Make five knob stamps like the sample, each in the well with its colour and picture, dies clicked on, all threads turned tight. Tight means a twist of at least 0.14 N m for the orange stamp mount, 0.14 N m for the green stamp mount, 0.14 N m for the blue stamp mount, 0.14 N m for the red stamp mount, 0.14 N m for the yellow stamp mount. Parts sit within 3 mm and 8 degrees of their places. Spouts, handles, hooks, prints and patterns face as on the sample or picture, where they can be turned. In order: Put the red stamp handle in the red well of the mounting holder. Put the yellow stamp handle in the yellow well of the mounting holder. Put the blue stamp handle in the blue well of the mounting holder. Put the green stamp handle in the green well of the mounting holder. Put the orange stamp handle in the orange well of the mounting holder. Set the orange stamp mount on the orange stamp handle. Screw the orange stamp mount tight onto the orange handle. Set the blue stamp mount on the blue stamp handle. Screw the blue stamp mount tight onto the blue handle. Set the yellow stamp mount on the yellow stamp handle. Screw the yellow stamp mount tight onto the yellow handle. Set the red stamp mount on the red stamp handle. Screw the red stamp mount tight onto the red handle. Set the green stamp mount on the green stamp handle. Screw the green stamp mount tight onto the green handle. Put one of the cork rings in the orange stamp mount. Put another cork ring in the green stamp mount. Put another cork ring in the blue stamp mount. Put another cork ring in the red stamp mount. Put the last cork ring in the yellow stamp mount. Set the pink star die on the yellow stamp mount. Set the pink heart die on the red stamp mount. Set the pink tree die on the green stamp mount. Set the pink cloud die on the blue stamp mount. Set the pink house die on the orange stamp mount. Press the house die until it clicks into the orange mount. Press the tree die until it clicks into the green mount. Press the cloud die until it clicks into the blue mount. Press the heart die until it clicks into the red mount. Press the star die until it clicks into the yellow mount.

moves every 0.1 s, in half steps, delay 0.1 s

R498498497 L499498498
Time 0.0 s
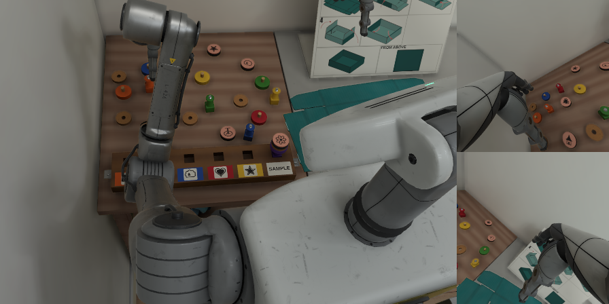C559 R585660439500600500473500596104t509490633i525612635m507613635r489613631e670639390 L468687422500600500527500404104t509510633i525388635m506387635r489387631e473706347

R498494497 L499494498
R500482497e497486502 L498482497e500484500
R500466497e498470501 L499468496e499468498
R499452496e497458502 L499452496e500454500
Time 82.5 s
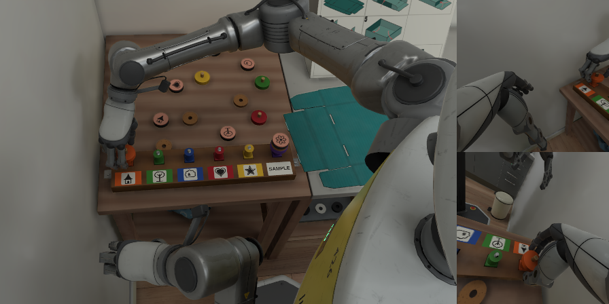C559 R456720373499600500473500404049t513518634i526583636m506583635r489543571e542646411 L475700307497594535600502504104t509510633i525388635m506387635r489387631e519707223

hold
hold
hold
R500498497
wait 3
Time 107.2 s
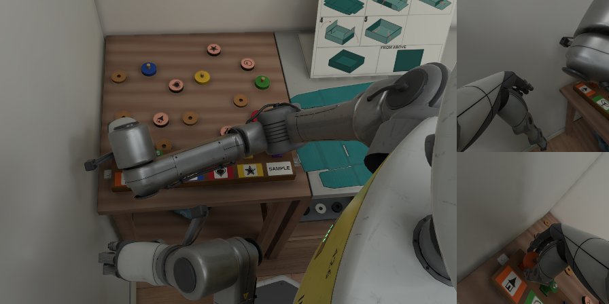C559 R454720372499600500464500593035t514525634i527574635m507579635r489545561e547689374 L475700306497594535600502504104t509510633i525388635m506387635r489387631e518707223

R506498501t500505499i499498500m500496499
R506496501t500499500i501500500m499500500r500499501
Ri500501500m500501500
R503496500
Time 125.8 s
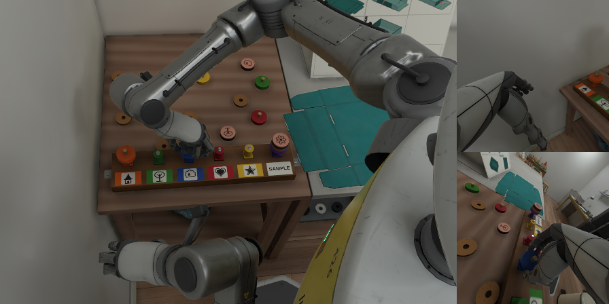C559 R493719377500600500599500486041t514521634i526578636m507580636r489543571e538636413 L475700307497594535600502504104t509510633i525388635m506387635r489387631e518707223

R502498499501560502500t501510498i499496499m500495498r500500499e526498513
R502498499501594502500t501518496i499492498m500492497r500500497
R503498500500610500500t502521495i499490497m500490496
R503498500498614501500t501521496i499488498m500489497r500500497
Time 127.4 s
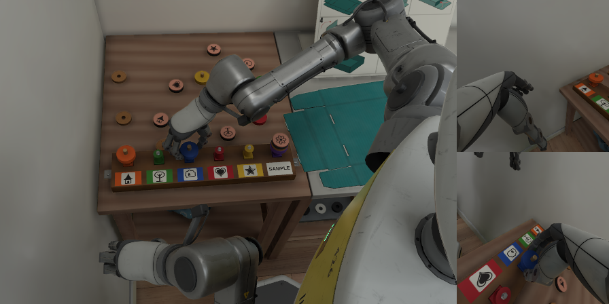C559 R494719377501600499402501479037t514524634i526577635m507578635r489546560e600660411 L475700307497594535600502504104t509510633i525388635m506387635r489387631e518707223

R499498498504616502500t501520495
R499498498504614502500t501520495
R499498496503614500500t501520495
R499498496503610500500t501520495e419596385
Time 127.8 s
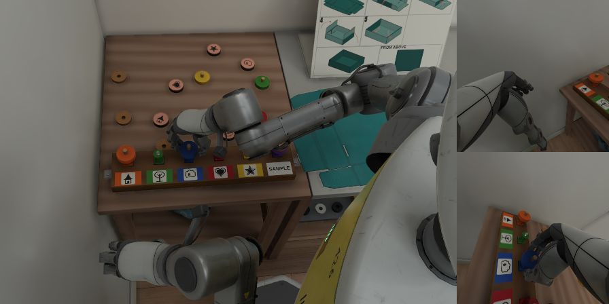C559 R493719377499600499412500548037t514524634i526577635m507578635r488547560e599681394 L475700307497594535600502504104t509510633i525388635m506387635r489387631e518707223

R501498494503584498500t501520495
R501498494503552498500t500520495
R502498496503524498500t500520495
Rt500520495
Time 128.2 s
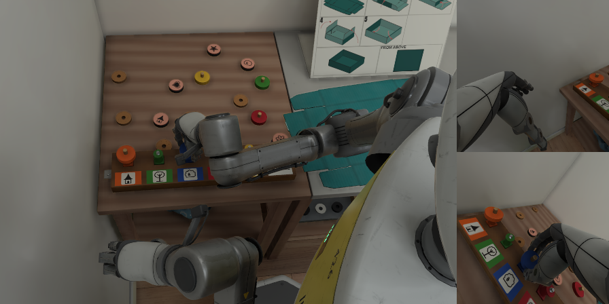C559 R493719377499600500457500590037t514524634i526577635m507578635r488547560e586696375 L475700307497594535600502504104t509510633i525388635m506387635r489387631e518707223

Rt500520495
R500498497t500520495
Rt500516497i499491498m500492498
R500498497500498500500t500506499i500497499m500497499
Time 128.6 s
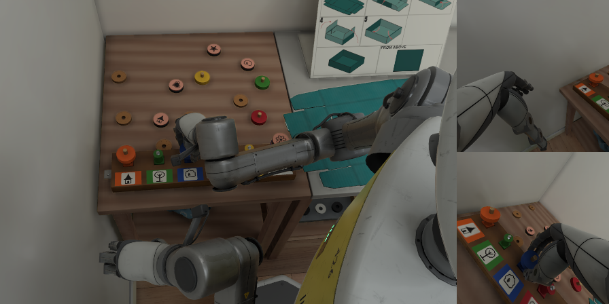C559 R493719377500600501458499591037t514524634i526577635m507578635r488547560e585696375 L475700307497594535600502504104t509510633i525388635m506387635r489387631e518707223

R500498497500490500500t500499500i500501500m500501500
R502498499500454500500e538468551
R502498499500414500500i499501500m500501500
R506498501500390500500t500499500i500501500
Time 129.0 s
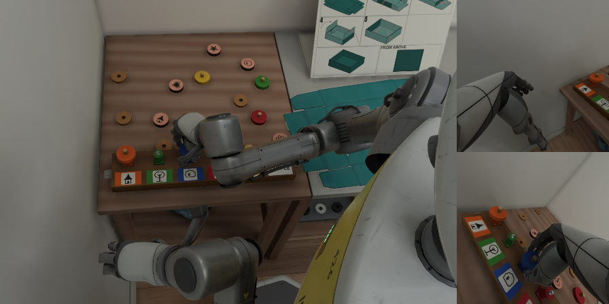C559 R493719377500600501439499579041t514522634i526579635m507580635r488547560e588694379 L475700306497594535600502504104t509510633i525388635m506387635r489387631e518707223

R506498501498384501500t500498500i500503500m500502500e567384620
R504496499497382500500t499497500i500503500m500504500
R503496498497384500500m500503500
R502496499496384501500i500502500r500498504
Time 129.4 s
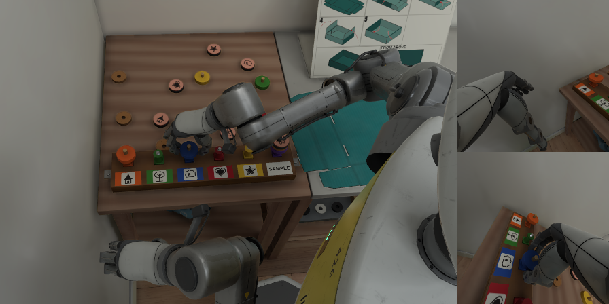C559 R494720376501600502400501499047t513519634i526582635m507583635r488547560e600665408 L475700307497594535600502504104t509510633i525388635m506387635r489387631e518707223

R500496500496384501500r501497507
R501494504496392501500r501497507
R501494507497400500500r500499506
R501494504497402500500r500500504
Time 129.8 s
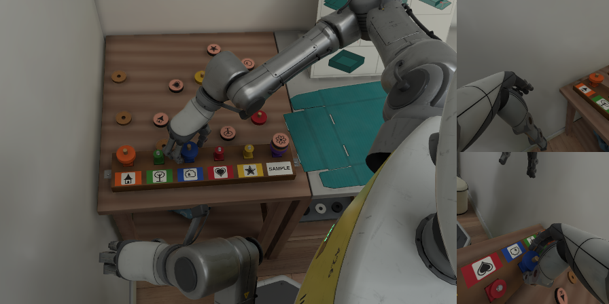C559 R494720377500600501423501436048t513519634i526583635m507584635r489544567e591642421 L475700307497594535600502504104t509510633i525388635m506387635r489387631e518707223

R500494500497398500500r500500503
R499492496497394500500
R498494494499388498500
R499494496500384497500
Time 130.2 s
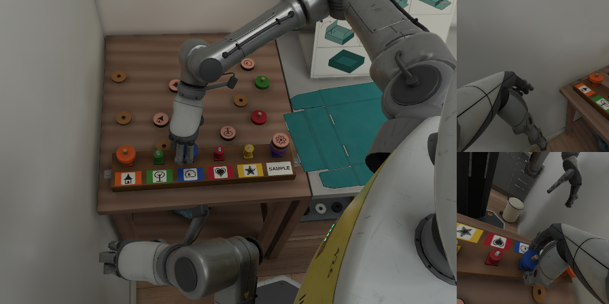C559 R494720378499600500485500401049t513519634i526583635m507584635r489544571e573632424 L475700307497594535600502504104t509510633i525388635m506387635r489387631e518707223

R498496497500382497500
R498496497500382497500
R498498497502382496500e399506465
R498496497503400498500
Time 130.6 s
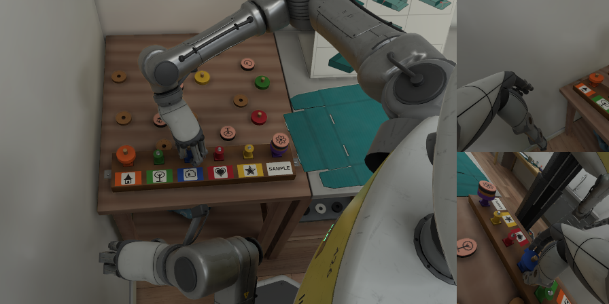C559 R493719377499600499563500422049t513519634i526583635m507584635r489544571e553636419 L475700307497594535600502504104t509510633i525388635m506387635r489387631e518707223

R499496498503442498500
hold
hold
hold
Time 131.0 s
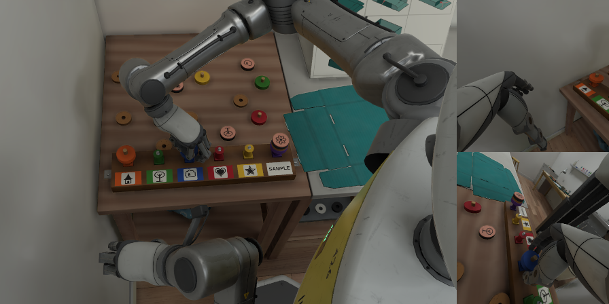C559 R493719377500600500586500450049t513519634i526583635m507584635r489544571e543636416 L475700307497594535600502504104t509510633i525388635m506387635r489387631e518707223

R500498497500504500500t500502500i500497500m500497500
R500498497500506500500t501505500i500495500m500495500
R502498496500506500500i500495500m500495500
R503498498500514500500t501504500i500495500m500495500
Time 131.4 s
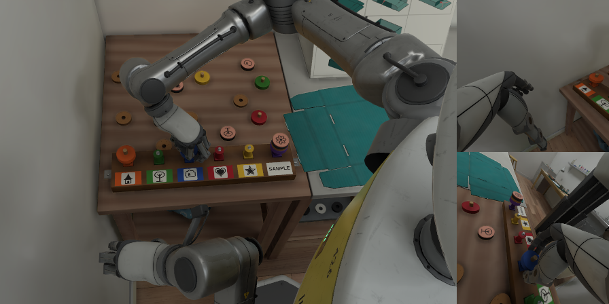C559 R493719377500600500585500447042t514521634i526580635m507580635r489544571e543636416 L475700307497594535600502504104t509510633i525388635m506387635r489387631e518707223

R502498499500548500500t500502500i499498500m500498500
R502498499500586500500t501511498i499495499m500495498r500500498e559496523
R502498499500608500500t501519496i498492498m500492497r500500497
R502498499500612503500t502521495i499490498m500491497r500500497
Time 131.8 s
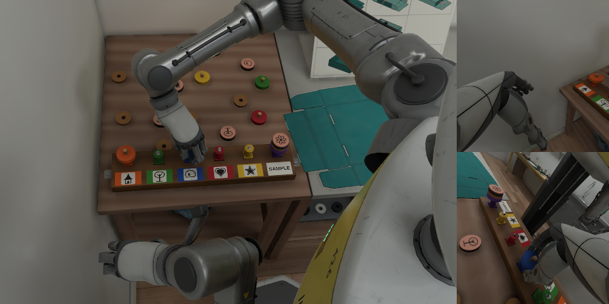C559 R493719377501600500556500417039t514523634i526578635m507578635r489544570e549636418 L475700307497594535600502504104t509510633i525388635m506387635r489387631e518707223

R503498498500614503500t502521495i499488498m499489497r500500497
R503498498500612503500t501521495r500500497e599482522
R502498499500610503500t501521495r500500497
R502498499500608503500t501521495m500490497r500501497
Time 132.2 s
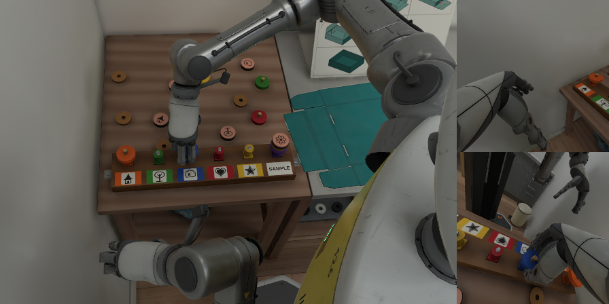C559 R493719377501600501480501402037t514524634i527577636m506578635r489544566e569634423 L475700307497594535600502504104t509510633i525388635m506387635r489387631e519707223

R503498498500604503500t501520495i498489497r500501497e593524495
R503498495500600503500t501520495r500501497e598566479
R502498493500602503500t501520495r500501497
R499498493501606504500t501520495
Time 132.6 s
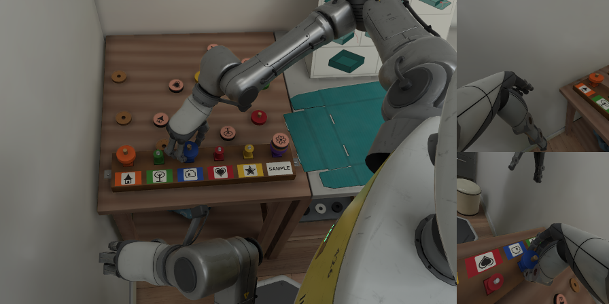C559 R494720377502600500415501448037t514524634i526577635m506578635r489545562e592643420 L475700307497594535600502504104t509510633i525388635m506387635r489387631e518707223

R501498494502612503500t501521495r500501499e570650414
R500498497502614503500t501521495r500501499
R500498497502614503500t501521495
R499498498504614502500t501521495
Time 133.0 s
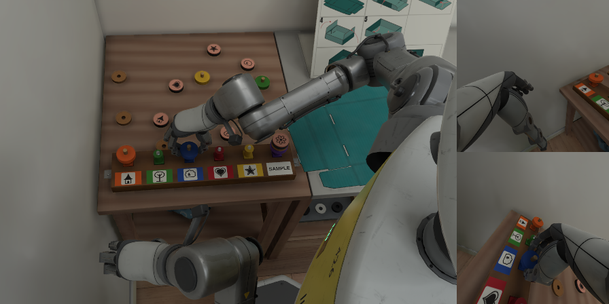C559 R493719377500600499401500514037t514524634i526577635m506578635r489546560e601665407 L475700307497594535600502504104t509510633i525388635m506387635r489387631e518707223

R499498496503616500500t501521495e445622385
R499498496503614500500t501521495
R499498496503592498500t500521495
R499496496503560498500t500521495
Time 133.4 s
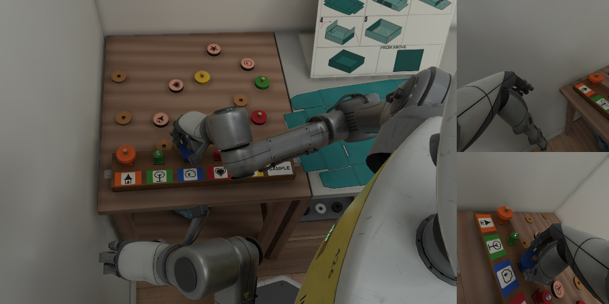C559 R493720377499600499446500584037t514524634i526577635m506578635r489546560e589693380 L475700307497594535600502504104t509510633i525388635m506387635r489387631e518707223

R502498496503532498500t500521495
Rt500521495
Rt500521495
R500498497t500521495
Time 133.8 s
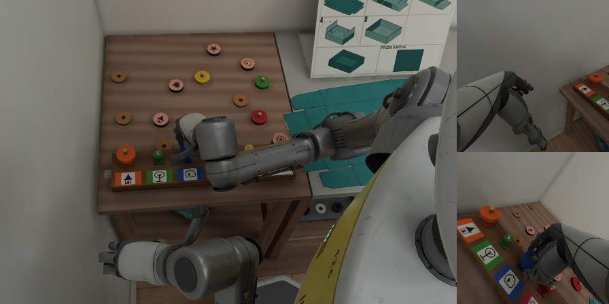C559 R493720377500600500458500591037t514524634i526577635m506578635r489546560e585696375 L475700307497594535600502504104t509510633i525388635m506387635r489387631e518707223

R500498497500500500500t500520495
R500498497500498500500t500509498i499495499m500495499
R500498497500494500500t500499500i500501500m500500501
R502498499500466500500m500501500e527476540
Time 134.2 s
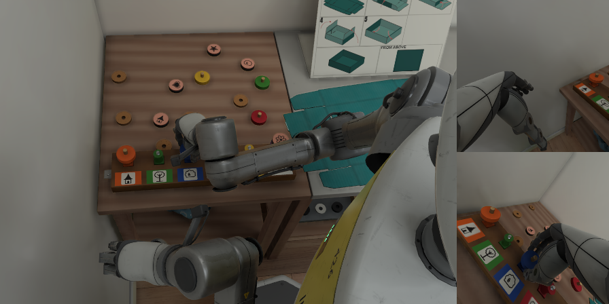C559 R493720377500600500457500590038t514524634i526578635m506578635r489546560e585696375 L475700307497594535600502504104t509510633i525388635m506387635r489387631e518707223

R502498499500424500500i500501500
R503498500500396500500t500499500m500501499e578412612
R504496499498386501500i500502500m500501500
R504496499498384501500t499497500i500504500m500504500
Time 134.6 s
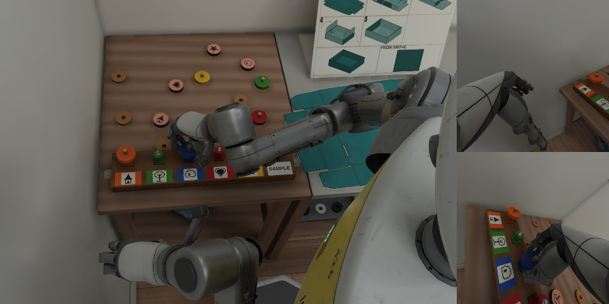C559 R493720377501600501416500555042t514521634i527579635m506580635r489546560e595686389 L475700307497594535600502504104t509510633i525388635m506387635r489387631e518707223

R502496499497382500500
R502496499496382501500m500502500r500499502
R502494499496382501500r500499505
R501494502496390501500i499500500r500498508
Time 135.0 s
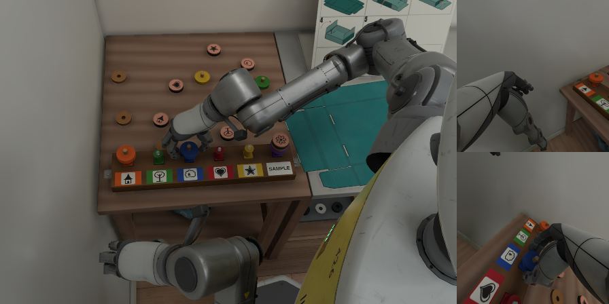C559 R494720376501600501407501464048t513519634i527583635m506583635r489545562e596651416 L475700307497594535600502504104t509510633i525388635m506387635r489387631e518707223

R499494506497398500500r500498507
R499494506497402500500m501500500r500499505
R500494503497400500500r500499503
R500492497497396500500r500500502
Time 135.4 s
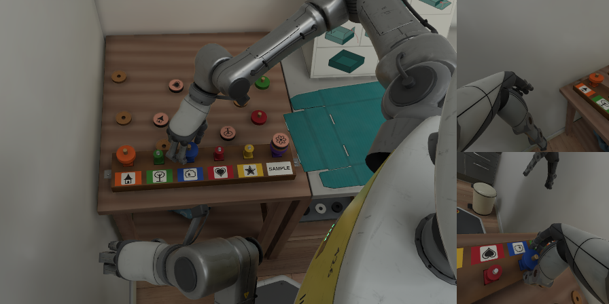C559 R494720378500600501445501416048t513519634i526583635m507583635r489544569e582633424 L475700307497594535600502504104t509510633i525388635m506387635r489387631e518707223

R499492496497390500500
R496494495499386498500r500500501
R496496495500384497500
R498496497502382496500
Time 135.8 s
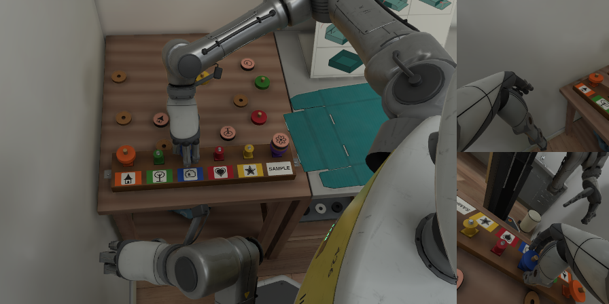C559 R493720378499600500520500402048t513519634i526583635m507583635r489543571e564633422 L475700307497594535600502504104t509510633i525388635m506387635r489387631e518707223

R499496496502382496500e397506467
R499496496500390497500
R499496498502428499500
hold
